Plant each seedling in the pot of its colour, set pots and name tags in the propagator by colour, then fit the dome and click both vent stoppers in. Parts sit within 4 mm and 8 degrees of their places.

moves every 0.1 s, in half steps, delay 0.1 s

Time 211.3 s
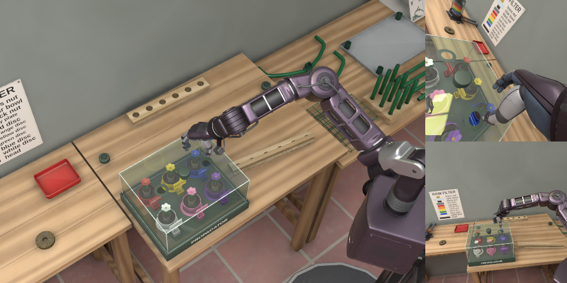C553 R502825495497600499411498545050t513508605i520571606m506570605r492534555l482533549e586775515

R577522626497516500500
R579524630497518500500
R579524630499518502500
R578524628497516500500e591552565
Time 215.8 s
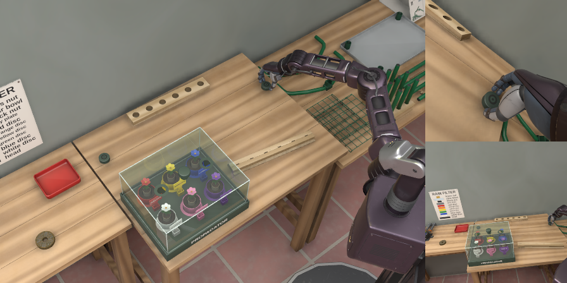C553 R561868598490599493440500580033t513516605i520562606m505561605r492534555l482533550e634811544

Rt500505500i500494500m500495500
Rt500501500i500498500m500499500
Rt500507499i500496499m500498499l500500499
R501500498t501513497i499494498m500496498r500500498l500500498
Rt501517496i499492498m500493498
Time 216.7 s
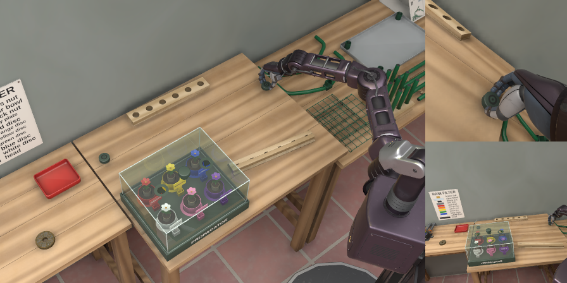C553 R561867597490599493440500580028t512518604i520559606m505559605r492534552l483533547e634810544

R471430440501496498500
R454426409500494500500t502516496r500500498l500500498
R446430390500492500500
R442436379500490500500r500500498l500500498
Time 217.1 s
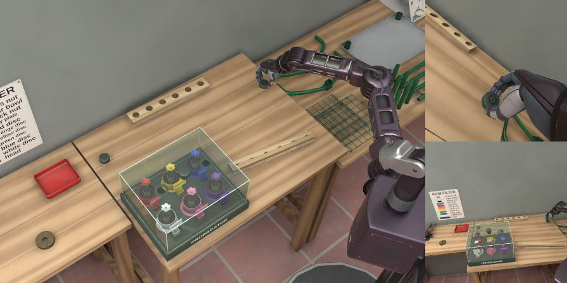C553 R555855585490599493438500579028t513518604i520559606m506559605r492533550l482533545e636807544

R440442375500490500500
R435444371500492500500e460466497
R435448371498492499500e449460494
R435448371498490499500r500501499l500501499e442458490
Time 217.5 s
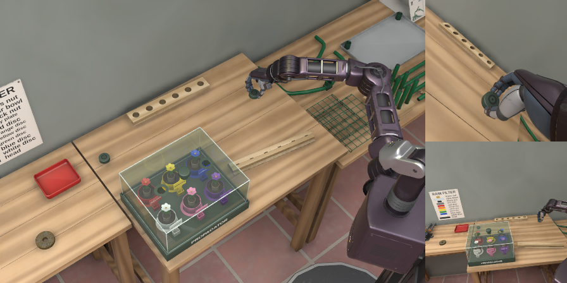C553 R543844562491599493434499575028t513518604i520559606m506559605r492533549l482533544e630801543

R438450371498490499500e435458485
R437450373500490500500e429456481
R437450373499492502500e425448473
R436450370499492502500r499501499l500501500e421436462
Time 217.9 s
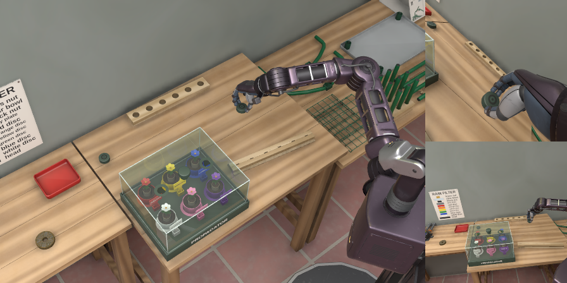C553 R531834537492599492429500571028t513518604i520559606m506559605r492534548l482534543e616793540

R438450371500492500500e421426449
R438450371500490500500e419424438
R437452373500490500500e420434430
R437456373499490502500e424436421
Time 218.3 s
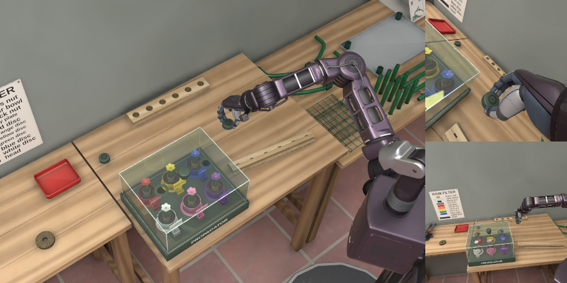C553 R519825513492599491425500567028t513518604i520559606m506559605r491535547l482535543e600779528

R438464374500492500500e425448414
R446480387500492500500e435466424
R457500411
R474520445499496502500
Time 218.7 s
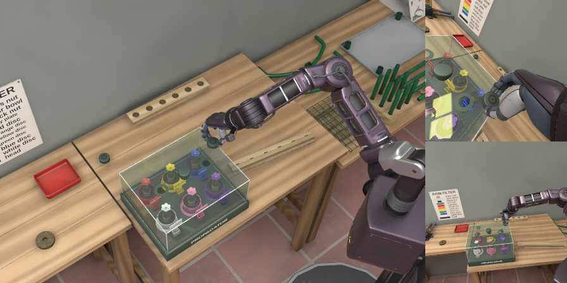C553 R508819490493599491422500562028t513518604i520559606m506559605r491535547l482535543e587771513

R488536473
R499536492
hold
hold
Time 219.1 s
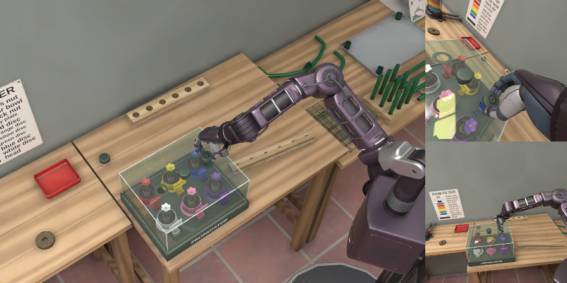C553 R505825486492599491421500562028t513518604i520559606m506559605r491535547l482535543e584774512

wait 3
R501500498
hold
hold
R502510497500500503500t502521494i498488497m499489496r500501500
R502520497502500504500t502523494i498487497
